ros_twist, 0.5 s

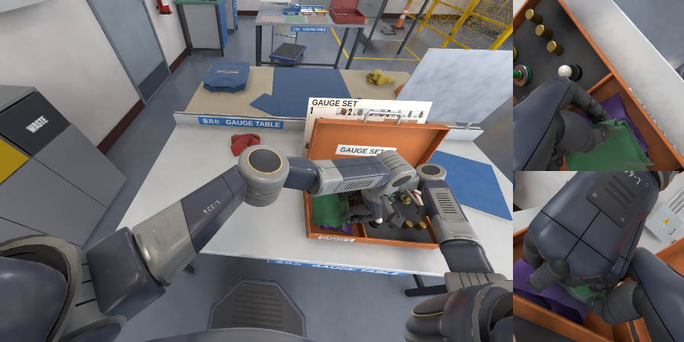R 452 -272 52, 2 50 -87, 3 87 50, 0, tips 15 37 124, 24 50 126, 5 50 124, -10 42 57, -22 41 52. L 370 -269 53, 3 50 -87, 3 87 50, 0, tips 14 -36 125, 24 -50 125, 8 -53 126, -10 -42 57, -22 -41 51. Base. Head 5 52. Camera 108 4 606, 61 6 -79, 9 -100 0

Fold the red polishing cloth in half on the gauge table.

right_twist: {linear: {x: 0.000, y: 0.000, z: 0.000}, angular: {x: 0.00, y: 0.00, z: 0.00}}
right_gripper: {position: 0.027}
right_thumb: {thumb_x: -0.002, thumb_y: -0.033, thumb_z: 0.006}
right_index: {index_x: 0.001, index_y: 0.031, index_z: 0.002}
right_middle: {middle_x: 0.002, middle_y: 0.030, middle_z: 0.005}
right_ring: {ring_x: 0.000, ring_y: 0.000, ring_z: 0.010}
right_little: {little_x: 0.000, little_y: 0.000, little_z: 0.011}
left_twist: {linear: {x: 0.000, y: 0.000, z: 0.000}, angular: {x: 0.00, y: 0.00, z: 0.00}}
left_gripper: {position: 0.027}
left_thumb: {thumb_x: -0.002, thumb_y: 0.035, thumb_z: 0.005}
left_index: {index_x: 0.001, index_y: -0.032, index_z: 0.002}
left_middle: {middle_x: 0.001, middle_y: -0.028, middle_z: 0.002}
left_ring: {ring_x: 0.000, ring_y: 0.002, ring_z: 0.012}
left_little: {little_x: 0.001, little_y: 0.002, little_z: 0.011}
cmd_vel: {linear: {x: 0.000, y: 0.000}, angular: {z: 0.000}}
head: {pan: 0.00, tilt: 0.00}
